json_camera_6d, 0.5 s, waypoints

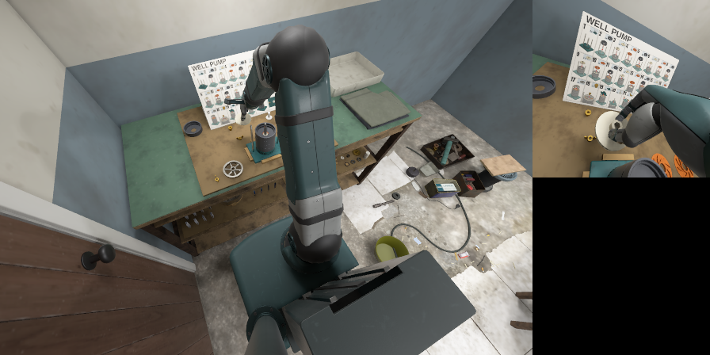R -101 -271 871, -26 48 84, 2 -86 50, 7, tips 15 30 124, 16 60 125, 6 44 68. Base. Head -24 60. Camera 797, 0 -50 -86
{"arm": {"position": [-0.101, -0.271, 0.871], "rotation": [-0.966, -0.146, -0.215, 0.019, -0.864, 0.503], "gripper": 0.007, "thumb": [0.015, 0.030, 0.124], "index": [0.016, 0.060, 0.125], "middle": [0.006, 0.044, 0.068]}, "base": [0.000, 0.000, 0.000], "head": [-0.425, 1.042]}

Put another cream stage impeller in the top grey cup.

{"arm": {"position": [-0.015, -0.256, 0.814], "rotation": [-0.956, -0.252, -0.147, 0.148, -0.853, 0.500], "gripper": 0.000, "thumb": [0.016, 0.037, 0.123], "index": [0.016, 0.054, 0.124], "middle": [0.006, 0.045, 0.065]}, "base": [0.000, 0.000, 0.000], "head": [-0.425, 1.027]}
